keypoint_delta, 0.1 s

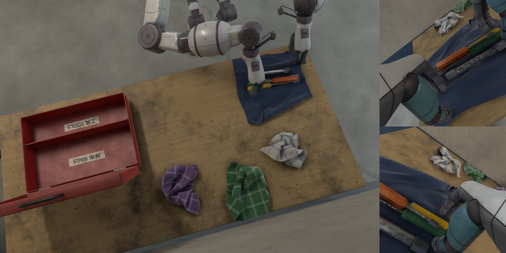R 243 1188 566, -1 100 1, 16 1 -99, 55, tips 21 20 153, 30 96 155, 6 96 154. L 442 1192 710, 0 100 -3, -18 3 98, 38, tips 21 -29 154, 30 -87 155, 6 -87 155. Base. Camera 2020, -3 96 29, 100 4 0

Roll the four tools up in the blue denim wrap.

R500502499502500496501500505t500500500i500499500m500500500 L500500501500501494499501503t500500500i500500500m500500500 B500500500
